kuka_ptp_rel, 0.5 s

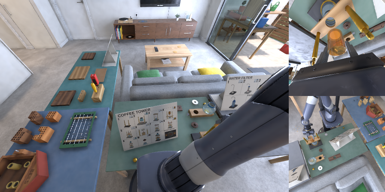R joints 66 26 109 34 32 -73, 286 -350 254, 38 -14 -91, 35 94 0, 55. Torso joints 542. Base. Camera 18 146 845, 66 -5 -75, -8 -100 0

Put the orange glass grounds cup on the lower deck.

PTP_REL {A1 4.00, A2 1.64, A3 1.29, A4 4.37, A5 1.20, A6 -12.20}
GRIP(45.0)
